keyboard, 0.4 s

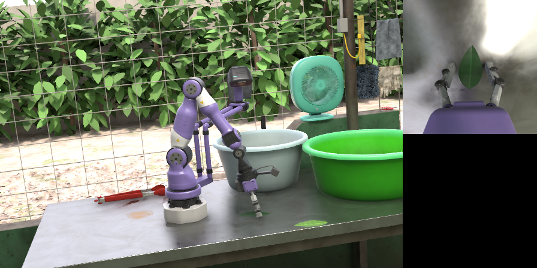R 132 564 1643, 21 98 -1, -3 0 -100, 60. Camera 575, -2 17 98, 100 9 0

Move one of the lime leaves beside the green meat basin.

> d1 r4 x10
